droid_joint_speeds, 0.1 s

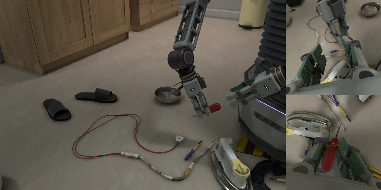R joints 46 29 -93 56 98 -56 52, 463 -171 189, -29 32 -90, -57 -81 -10, 28. L joints 4 26 -51 96 35 -29 -21, 432 -51 303, 39 -66 -64, -86 -50 -1, 50. Torso joints 17. Camera 1084 489 756, -41 -77 -49, -88 48 -2

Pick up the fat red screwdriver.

[0.00, 0.02, 0.13, -0.02, 0.32, -0.12, 0.35, 1.00, 0.00, 0.00, 0.01, 0.02, -0.01, -0.01, 0.01, 0.56, -0.005]
